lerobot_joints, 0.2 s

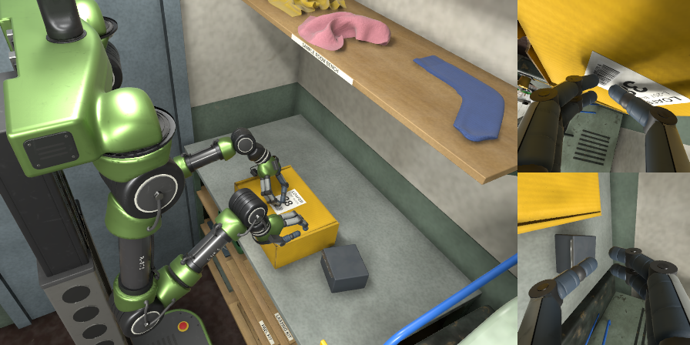R joints -11 -18 137 -4 -98 8, 478 -173 1079, 88 2 -47, 47 2 88, 14, tips 0 -16 145, 12 15 146, -12 15 146. L joints -9 1 106 18 -64 -138, 528 26 990, 1 -70 -72, 94 25 -23, 12, tips 0 14 145, 12 -14 146, -12 -15 147. Torso joints 737. Base. Camera 17 -794 1975, 35 66 -67, 90 -44 2
{"right_j1.pos": -10.9, "right_j2.pos": -17.8, "right_j3.pos": 137.4, "right_j4.pos": -3.9, "right_j5.pos": -98.1, "right_j6.pos": 7.9, "right_grip.pos": 11, "right_thumb_x.pos": 0.0, "right_thumb_y.pos": -16.5, "right_thumb_z.pos": 145.0, "right_index_x.pos": 11.5, "right_index_y.pos": 14.6, "right_index_z.pos": 146.3, "right_middle_x.pos": -11.5, "right_middle_y.pos": 15.0, "right_middle_z.pos": 146.2, "left_j1.pos": -8.5, "left_j2.pos": 0.8, "left_j3.pos": 105.8, "left_j4.pos": 17.9, "left_j5.pos": -64.1, "left_j6.pos": -137.8, "left_grip.pos": 9, "left_thumb_x.pos": 0.0, "left_thumb_y.pos": 14.5, "left_thumb_z.pos": 144.7, "left_index_x.pos": 11.5, "left_index_y.pos": -14.4, "left_index_z.pos": 146.1, "left_middle_x.pos": -11.5, "left_middle_y.pos": -14.8, "left_middle_z.pos": 146.9, "t1.pos": 737.2, "forward.pos": 0.0, "left.pos": 0.0, "turn_left.pos": 0.0}

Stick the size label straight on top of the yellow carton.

{"right_j1.pos": -10.9, "right_j2.pos": -17.7, "right_j3.pos": 137.4, "right_j4.pos": -3.9, "right_j5.pos": -98.2, "right_j6.pos": 8.0, "right_grip.pos": 13, "right_thumb_x.pos": 0.0, "right_thumb_y.pos": -18.4, "right_thumb_z.pos": 145.0, "right_index_x.pos": 11.5, "right_index_y.pos": 17.3, "right_index_z.pos": 146.4, "right_middle_x.pos": -11.5, "right_middle_y.pos": 17.1, "right_middle_z.pos": 146.2, "left_j1.pos": -8.6, "left_j2.pos": 0.8, "left_j3.pos": 105.0, "left_j4.pos": 17.7, "left_j5.pos": -64.4, "left_j6.pos": -137.8, "left_grip.pos": 16, "left_thumb_x.pos": 0.0, "left_thumb_y.pos": 22.7, "left_thumb_z.pos": 147.8, "left_index_x.pos": 11.5, "left_index_y.pos": -16.5, "left_index_z.pos": 146.6, "left_middle_x.pos": -11.5, "left_middle_y.pos": -17.0, "left_middle_z.pos": 147.0, "t1.pos": 736.7, "forward.pos": -0.2, "left.pos": 0.0, "turn_left.pos": 0.0}
